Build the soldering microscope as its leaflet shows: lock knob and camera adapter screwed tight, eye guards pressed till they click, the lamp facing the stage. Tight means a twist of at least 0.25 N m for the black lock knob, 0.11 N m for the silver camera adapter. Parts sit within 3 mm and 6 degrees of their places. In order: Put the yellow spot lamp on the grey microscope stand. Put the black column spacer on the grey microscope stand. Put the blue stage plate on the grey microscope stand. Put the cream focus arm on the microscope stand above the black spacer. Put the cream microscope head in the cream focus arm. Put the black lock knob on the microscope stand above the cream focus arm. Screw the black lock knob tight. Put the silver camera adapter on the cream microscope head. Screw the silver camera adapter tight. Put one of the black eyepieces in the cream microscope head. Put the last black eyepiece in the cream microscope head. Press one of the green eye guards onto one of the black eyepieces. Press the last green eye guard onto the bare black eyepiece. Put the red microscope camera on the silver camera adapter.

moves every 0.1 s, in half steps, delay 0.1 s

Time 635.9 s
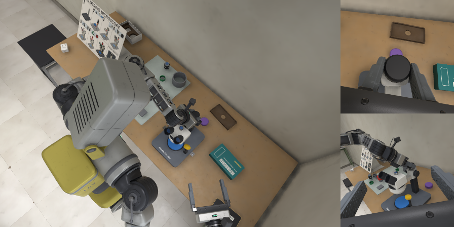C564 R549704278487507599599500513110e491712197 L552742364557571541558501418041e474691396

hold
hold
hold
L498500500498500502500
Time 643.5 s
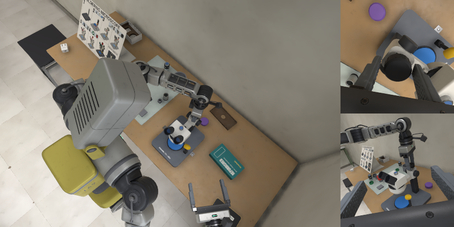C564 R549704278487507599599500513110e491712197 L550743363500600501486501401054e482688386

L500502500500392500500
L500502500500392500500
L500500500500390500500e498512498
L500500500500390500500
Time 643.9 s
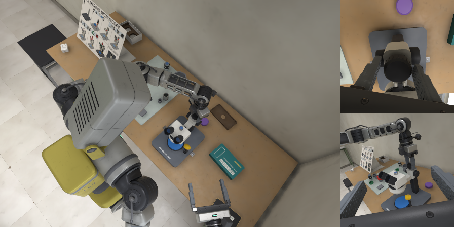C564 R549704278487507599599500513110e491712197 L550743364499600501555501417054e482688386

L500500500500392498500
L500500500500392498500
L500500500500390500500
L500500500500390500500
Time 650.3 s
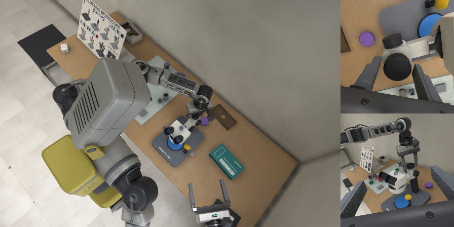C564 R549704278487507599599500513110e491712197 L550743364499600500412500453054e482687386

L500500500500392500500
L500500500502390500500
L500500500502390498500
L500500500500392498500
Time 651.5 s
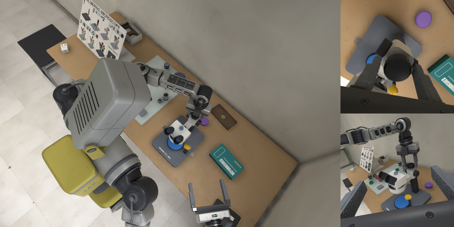C564 R549704278487507599599500513110e491712197 L550743364500600501599500485054e482690385

L500500500500392500500
L500500502500392500500
L500500500500390500500
L500500500500398500500
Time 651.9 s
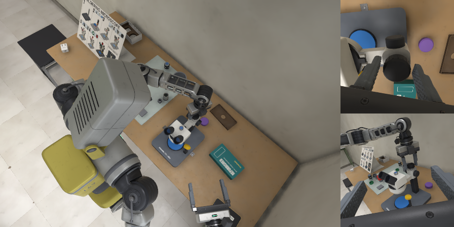C564 R549704278487507599599500513110e491712197 L550743364500600500578500563054e482691385

L500500500500438500500
L500500500500478500500
hold
L498500500500500500460
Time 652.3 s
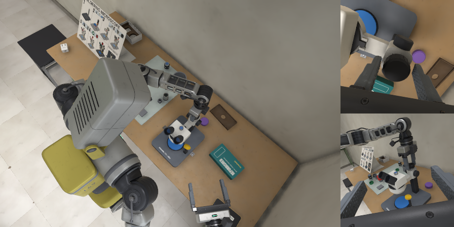C564 R549704278487507599599500513110e491712197 L550743364500600500557500582054e482691385

L498500500500502500460
L500500500500502500460
L500500500500500500490
L500500500500508500490
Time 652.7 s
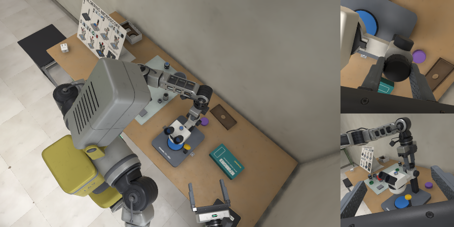C564 R549704278487507599599500513110e491712197 L550743363500600500557500582041e482691385

L500500500500546500490
L500500500500588500500
L500500500500606500500
L500500500500608500500
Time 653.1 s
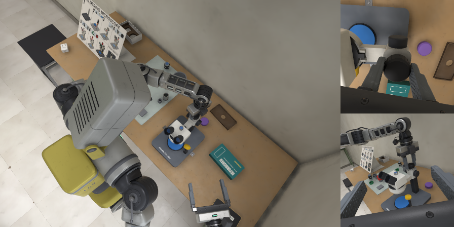C564 R549704278487507599599500513110e491712197 L550743364500600500592500540041e481690386

L500500500500610500500
L500500500500610500500
L498500500500610502500
L498500500500610502500
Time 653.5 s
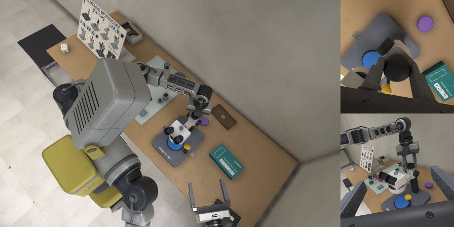C564 R549704278487507599599500513110e491712197 L550743364500600500591500459041e482689386

L498500500500610500500
L498500500500608502500
L498500500500608502500
L498500500500610500500
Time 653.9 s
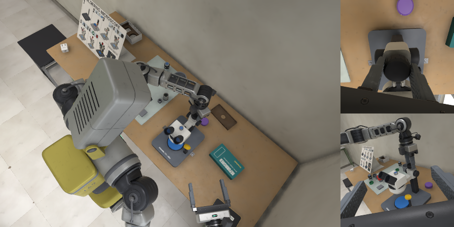C564 R549704278487507599599500513110e491712197 L550743363500600500531500405041e482688386

L496500501502610502500
L496500501502610502500
L496500503500610502500
L496500503502610502500
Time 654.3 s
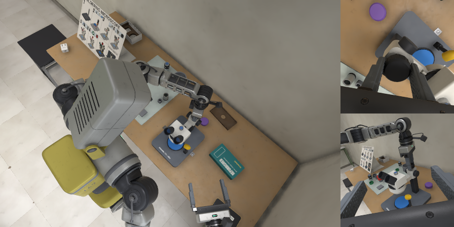C564 R549704278487507599599500513110e491712197 L550743363500600500450500413041e482687386

L496500503502610500500
L496500503500608500500
L498500502502608502500
L499500504502610502500
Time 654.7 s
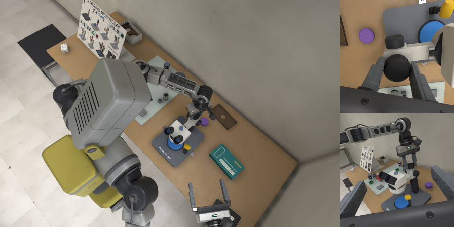C564 R549704278487507599599500513110e491712197 L550743363500600500402500478041e482686386

L499500504500610500500
L499500504500610500500
L499500504500608500500
L501500504500608500500
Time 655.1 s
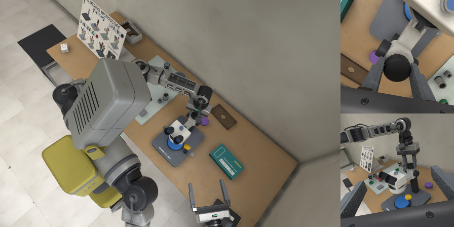C564 R549704278487507599599500513110e491712197 L550743363500600500413500550041e482686386

L501498504500610502500
L500498502500610500500
L500498502502608500500
L500498502502602500500
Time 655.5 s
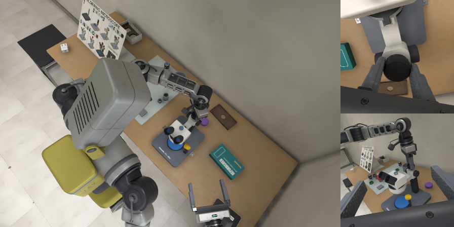C564 R549704278487507599599500513110e491712197 L550743363499600500488500599041e482685386

L500498502500564500500
hold
hold
hold
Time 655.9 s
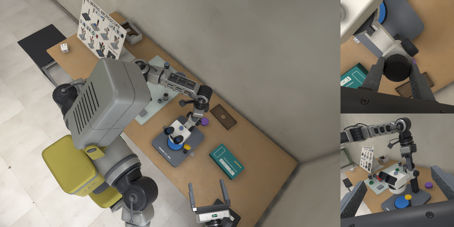C564 R549704278487507599599500513110e491712197 L550743363499600500516500599041e482685386

L500498502502500500514
L500498502502500500513
hold
hold
L500502498500476500500
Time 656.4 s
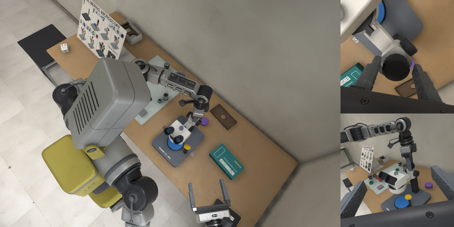C564 R549704278487507599599500513110e491712197 L550743364500600501516499599054e482685386

L500500498500432500500
L500500500500402500500
L500500500500392498500
L500500500500390498500e498508502
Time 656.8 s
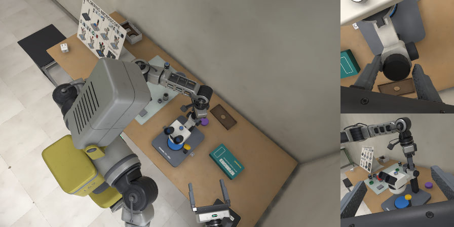C564 R549704278487507599599500513110e491712197 L550743364499600501463499593054e482685386

L500500500500390500500
L500502500500390500500
L502500500500392498500
L500500500500392498500
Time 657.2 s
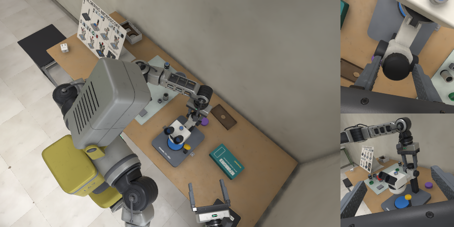C564 R549704278487507599599500513110e491712197 L550743364499600501410499544054e482686386

L500500500500390500500
L500500500500390500500
L500500498500392498500
L500500500500392498500
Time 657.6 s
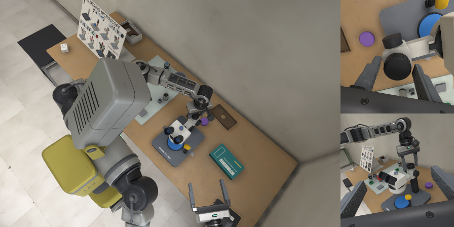C564 R549704278487507599599500513110e491712197 L550743364499600501407500463054e482687386

L500500500500390500500
L500500500500390500500
L500500500500392500500
L500500500500392500500e500510498
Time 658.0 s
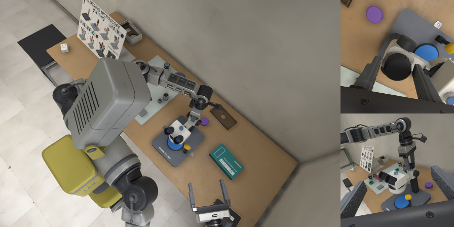C564 R549704278487507599599500513110e491712197 L550743363500600501475500403054e482687386

L500500500500390500500
L500500500500390500500
L500500500500390500500
L500500500502390500500
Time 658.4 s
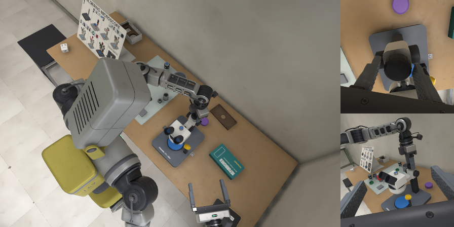C564 R549704278487507599599500513110e491712197 L550743364499600500555500416054e482689386

L500500500502392500500
L500500500500392500500
L500500500500390498500
L500500500500390500500
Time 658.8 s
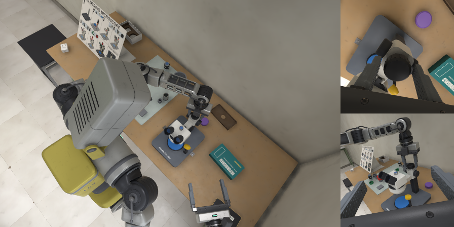C564 R549704278487507599599500513110e491712197 L550743364499600501597501474054e482689385

L500500500500392500500
L500500500500392500500
L500500500500390500500
L500500500500416500500
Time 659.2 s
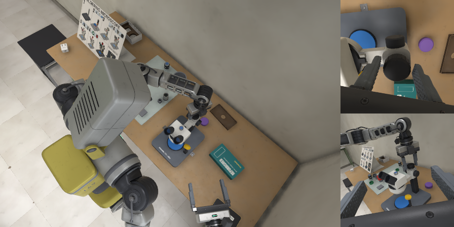C564 R549704278487507599599500513110e491712197 L550743364499600500578500563054e482690385

L500500498500460500500
hold
hold
L500500502500502500460
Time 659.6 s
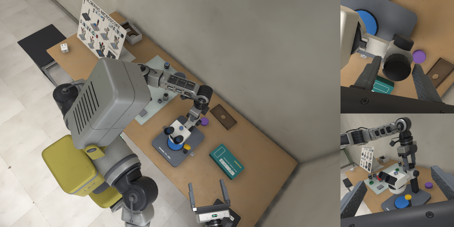C564 R549704278487507599599500513110e491712197 L550743363499600500557500582054e482691385

L500500502500500500460
L500500500500500500460
L500500500500500500490
L500500500500526500490
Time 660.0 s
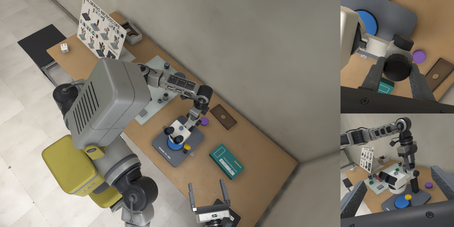C564 R549704278487507599599500513110e491712197 L550743363499600500557500582041e482691385

L500500500500570500490
L500500500500598500500
L500500500500608500500
L500500500500610500500
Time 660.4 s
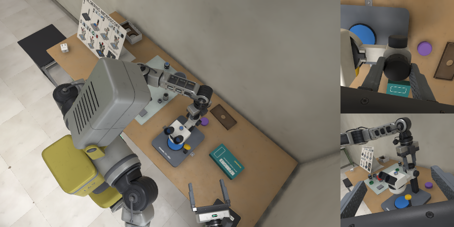C564 R549704278487507599599500513110e491712197 L550743363500600501592500540041e482690385

L500500500500610500500
L498500500500610500500
L498500500500610500500
L498500500500608502500
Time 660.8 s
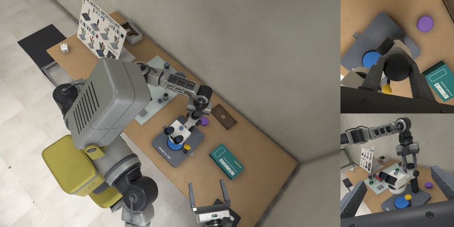C564 R549704278487507599599500513110e491712197 L550743363500600501595500468041e482689386

L498500500500608502500
L498500500500610502500
L498500500500610502500
L498500500500610502500
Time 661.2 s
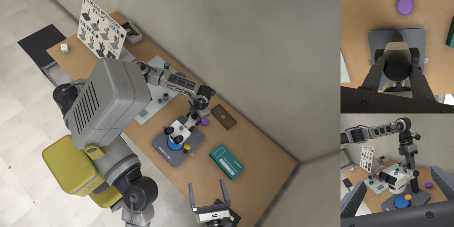C564 R549704278487507599599500513110e491712197 L550743363500600500540500408041e482688386

L498500500500610502500
L498500502500610502500
L498500502500610500500
L498498502500608500500
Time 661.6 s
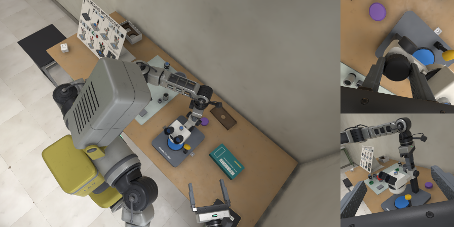C564 R549704278487507599599500513110e491712197 L550743363500600500459500409041e482687386

L498498502502608502500
L498498502502610502500
L498498502500610500500
L498498502500610500500
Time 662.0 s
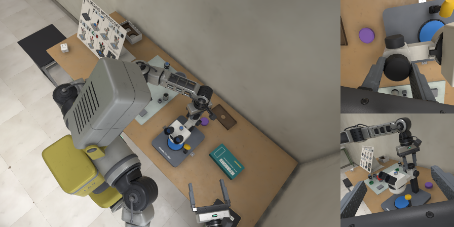C564 R549704278487507599599500513110e491712197 L550743363500600500405500469041e482686386

L498498502502608502500
L498498502500608500500
L498498502500610502500
L500498502502610502500
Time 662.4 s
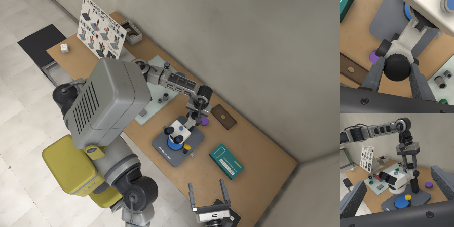C564 R549704278487507599599500513110e491712197 L550743363500600500419500558041e482686386

L500498502502610500500
L500498502502610500500
L500498502502608502500
L500498502500584502500
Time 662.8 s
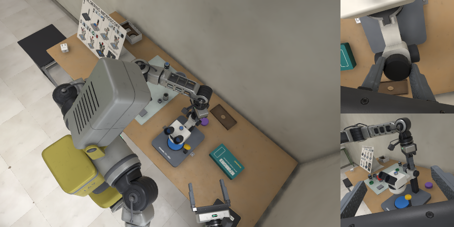C564 R549704278487507599599500513110e491712197 L550743363500600500489500599041e482685386

L500498502502540500500
L500498502502510500500
hold
hold
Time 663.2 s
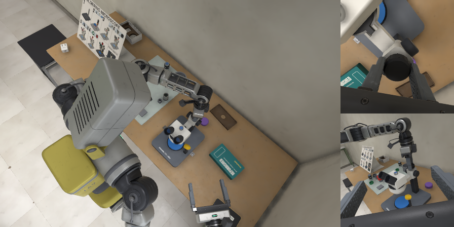C564 R549704278487507599599500513110e491712197 L550743363499600500517500599041e482685386

L500498502500500500515
L500498502502500500513
hold
L499500496500500500500
